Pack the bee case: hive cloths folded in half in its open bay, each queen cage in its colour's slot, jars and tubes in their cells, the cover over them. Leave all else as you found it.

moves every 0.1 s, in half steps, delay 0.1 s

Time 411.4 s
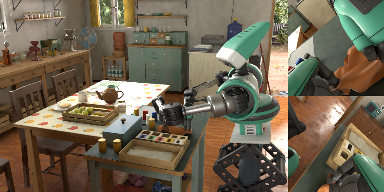C517 R564685674500600500465500406000t514537625i525548625m504549626r489543556l478542551e633626751 L530685687500600500465500406000t513466626i522451625m506450627r490457556l478458551e533625583

L500502500
R502510499 L498510501
R503520501 L499520503
R504528503 L498528505
R505530506 L499530507
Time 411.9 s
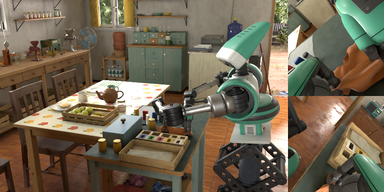C517 R564688674500600500465500406000t514537625i525548625m504549626r489543556l478542551e633627751 L530688687501600500465500406000t513466626i522451625m506450627r490457556l478458551e533627584

R505530511 L503530510
R505528515 L507528514501500502500
R505526515 L507526514
R506524513 L505522511
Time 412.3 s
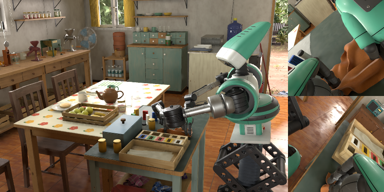C517 R565694676500600500465500406000t514537625i525548625m504549626r489543556l478542551e635629751 L530694690500600500465500406000t513466626i522451625m506450627r490457556l478458551e534630587

L503514505
R502510504
hold
hold
hold
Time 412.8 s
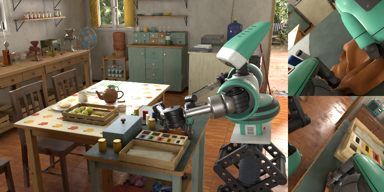C517 R566695677499600500465500406000t514537625i525548625m504549626r489543556l478542551e636629751 L531695690499600500465500406000t513466626i522451625m506450627r490457556l478458551e535631588

hold
Rt503521492i496493497m501491494r500499501l500500501 Lt504473490i499507496m499511493r500501501l500500501
Rt502511496i498500499m502499497r501498503 Lt503484495i501500498m500502496r500501502l501501503
Rt501502499i500507501m502507499r501496507l501497506 Lt502495498i502493501m501494498r500504506l501502507
Rt501499499i500511501m501507499r500498506l501498505 Lt502498499i501491501m502493499r500502506l500502505
R501508502t501498500i499508500m501507500 Li500494500m501493500l500501503
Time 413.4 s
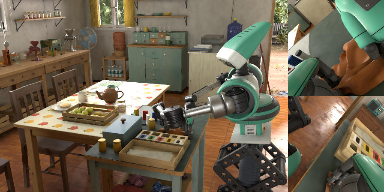C517 R566695677500600500465500406000t514538625i524552625m506553625r490540560l478540554e636629751 L531695690499600500465500406003t514465625i524446626m506447625r490460560l479460555e535631588

Ri499507500r500500502l500500502 L501504502t501498499i500496499m501494501r500500502l500500502
Rt501499500i499503499r500500502l500500502 Lr500500502
Rt501497500i500503499m500502500r500500502 Lt501498499i500499500m501497501r500500502
Rt501495500i500503500m500504500r500500502l500500502 Lt501501499i500498500m500494501r500500502l500500502
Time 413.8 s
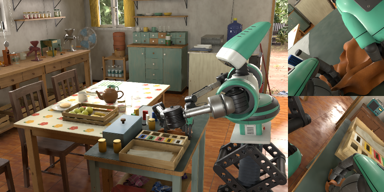C517 R566696677500600501465500406008t515536624i523560625m507559625r490540564l478539558e636629751 L530696690499600500465500406009t515465625i524441625m507442625r490460564l478461558e535631588

Rt501495500i501501501r500500502 Lt501500499i500499500m500495501r500500502
Rt501490500i500503501m500505500l501500501 Lt501506499i500495500m500490500
Rt501490500 Li500496500m500490500l501500500
Rt500491500i500503500 Lt501507500m500491501
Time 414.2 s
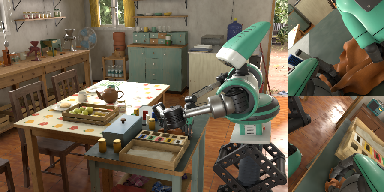C517 R566696677500600501465500406016t516531624i523562625m507563625r490540566l479539559e636629751 L530696690500600500465500406015t515468623i524439625m507437624r490460566l478461560e535631588

Rt500493500i501505500m500502500 Lt500504501i500495501m499492502
Rt500492500i501508500m500504500 Lt499504501i500492501m499491502
Rt500493501i501508500 Lt499502501i500492501
Rt500490501i500511500m500507500 Lt499505500i500488500m500488501
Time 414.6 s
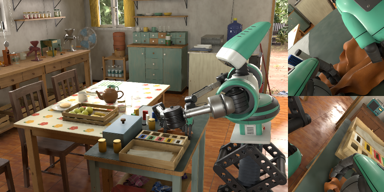C517 R566696677500600501465500406028t516523623i524567625m507566625r490540566l479540559e636629751 L531696690500600500465500406026t515474624i523434625m506431624r490460566l479461559e535631588

Rt499492501i500509500 Li500489500m500489501
Ri500507500 Li500491500
Rt499493500m500504500 Lt500503500i500494500m500492502
Rt499492500i500500501m500504500 Lt500505500i500493499m501490501
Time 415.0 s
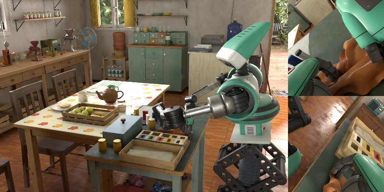C517 R566696677500600501465500406041t515518624i524577625m507572625r490540566l479540559e636629751 L531696690500600500465500406039t515478624i523423625m506424624r490460566l479461559e535631588

Li500495500m501491502
Rt500491500i500503500m500506500 Lt500507500m501487501
Li500501500
Ri499504500 Li500502500m500489501
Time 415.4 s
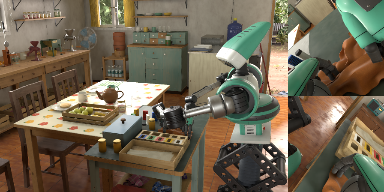C517 R566696677500600501465500406053t515510624i524577625m507578625r490540566l479540559e636629751 L530696690500600500465500406050t514484624i523418625m506419625r490460566l479461559e535631588

Rt500497500i499506500m500503501 Lt501503500i500501500m500490501
Rt500496500i499508500m499505501 Lt501504500i500498500m500489501
Ri500508500 Li500497500
Rt501498500 Lt500502500
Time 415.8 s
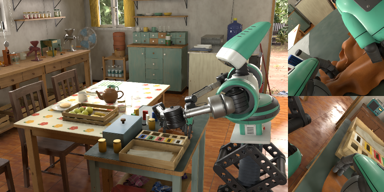C517 R566696677500600500465500406061t515506624i523584625m506581625r490540566l479540559e636629751 L531696690500600500465500406057t515488624i523417625m506415625r490460566l479461559e535631588

Rt501498500i501503500m500506500 Lt500502500i500498500m500492501
Rt500497500m500508500 Lt500504500i500497500m500490501
Rt500498500m500508500 Lm500490501
Rt500499500m500506500
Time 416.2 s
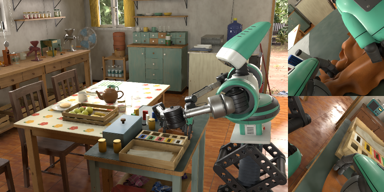C517 R566696677500600500465500406068t515504624i524587625m506586625r490540566l479540559e636629751 L531696690500600501465500406063t515492624i523414625m506412625r490460566l479461559e535631588

Rt500498500i500503500m501507500
Rt500497500i500504500m501507500 Lt500503500i500497500m500489500
hold
Rt500499500
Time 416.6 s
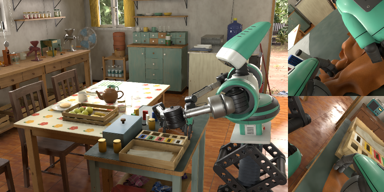C517 R566696677500600500465500406074t515502624i524590625m507592625r490540566l479540559e636629751 L530696690500600501465500406069t515494624i523412625m506409625r490460566l479461559e535631588

Ri500499500m500503500 Lm500492501
Rt500507500i500497500m500498500r500500499 Lm500494501
Rt500513500i499494500m500494500r500500497l500500498 Lm500495501
Rt501517500i499492500m500491500
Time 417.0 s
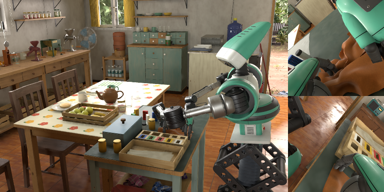C517 R566696677500600500465500406072t515504624i524589625m507593625r490540566l479540559e636629751 L530696690500600501465501406072t515496624i523410625m506407625r490460566l479461559e535631588

Rt500512500i500493500m500491500r500500497l501500497 Lm500496501
Rt500507500i500495500r500500497 Lm500497501
Ri500496500m500496500r500500497l501500498
Rt500502500m500497500r500500497l500500498 Lm500497500
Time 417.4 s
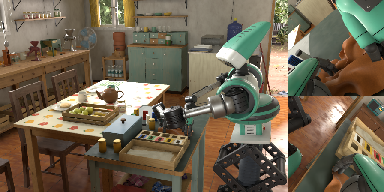C517 R566696677500600501465501406052t516516624i523582625m507584625r490540562l479540556e636629751 L531696691500600501465501406072t515496624i523410625m506408626r490460566l479461559e535631588

Rt500501500r500501498 Lm500498500
R500480500i500498500r500502500e500486504 L500484500
R500452500r500501501l500500501 L500454500i500501500m500499500
R501430502t499498500i501500500 L500428500m500502500e488462494
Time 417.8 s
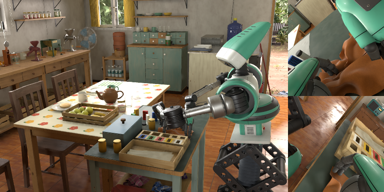C517 R566692677500600500465500406049t516516624i523579625m507581625r490541561l479540555e636627752 L531692691500600500465500406073t515496624i523410625m506406626r490460566l479461559e534630588

R506422504r500500502l500500502 L501420502t500499500m500500499e489456496
R514420511t500492500i500506500m500504500r500498503l500499503 L501420506m500504499e492460502
R522422518t500498500i500501500m500499500r500498503 L501422511i500501500m500501500e495464507
R528428526t500493500i500506500m500505500r500499503l500499502 L501426515t500498500i500502500
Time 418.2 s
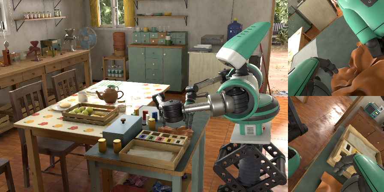C517 R568675679499600500465500406057t515511625i524583625m507583625r491539564l479539558e640621753 L531676692500600500465500406070t515495624i523411625m506409625r490460566l479461559e532621587

R532436529t500494500i500505500m500505501l500500502 L500434518t500499500i500501500m500502500
R526456521 L500456513m500503500
R513480509r500501501 L500480504
Rm500501500
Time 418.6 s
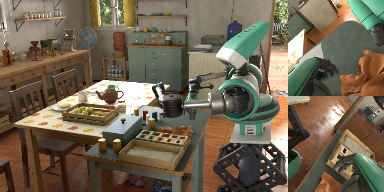C517 R573666684499600500465500406067t515506625i524587625m507588626r491540565l478539560e648616754 L531666694500600500465500406067t515494624i523412625m506412625r490460566l479461559e532618590

hold
hold
R500500500
R499500498 L499500498t500499500i500502500
R492502493t500506500i500497500m500497499l501500499 L493502495t500492500i500505500m500503499r500500499
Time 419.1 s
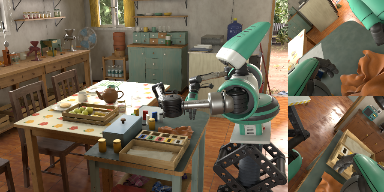C517 R573666684500600500465500406068t515505625i524588625m507588626r491540566l478539560e648617754 L531666694500600500465500406067t515494624i523412625m506412625r490460566l479461559e532618590

R488506488t500503500m500497500l501500500 L487506491t500496500m500503500r500500501
R486514485t500503500 L482514491t500496500i500504500m500505500
R486520485t500499500 L482520491t500496500i500506500m500505500r500500501
R486526485t500504500i500496500m500495500 L482526491m500505500
